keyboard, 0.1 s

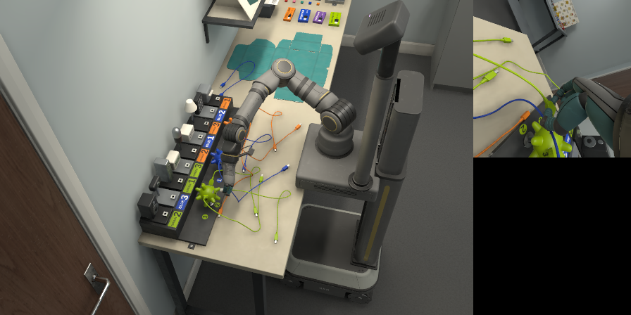R -129 1378 994, -26 96 -7, -3 -8 -100, 6, tips 15 26 90, 15 50 91, 5 38 54. Base. Camera 1491, -5 77 64, 100 7 0

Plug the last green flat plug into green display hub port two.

> x6 thumb -1 -1 1 index 0 1 1
